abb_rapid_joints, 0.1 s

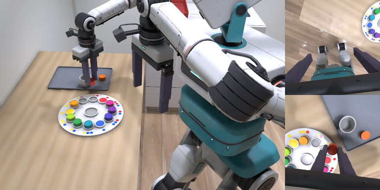R joints 41 104 -47 115 -83 81 -98, 312 -490 89, 0 -1 -100, -92 -39 0, 31. L joints 121 8 -80 98 -57 99 -85, 304 -30 302, 0 0 -100, 0 -100 0, 128. Torso joints 314. Base. Camera 660 530 790, -41 -69 -59, -87 50 2
T_ROB_R: MoveAbsJ [41.2,103.9,-47.4,115.2,-83.1,80.9,-98.2], vmax, fine, tool0;
T_ROB_R: g_MoveTo 30.5;
T_ROB_L: MoveAbsJ [121.4,8.1,-79.8,97.5,-56.9,98.8,-85.0], vmax, fine, tool0;
T_ROB_L: g_MoveTo 128.0;
Set_torso [314.4];
Set_base [0.0,0.0,0.0];

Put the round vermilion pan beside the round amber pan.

T_ROB_R: MoveAbsJ [39.8,98.2,-45.5,117.8,-86.6,82.2,-95.7], vmax, fine, tool0;
T_ROB_R: g_MoveTo 0.3;
Set_base [-0.2,0.0,0.0];
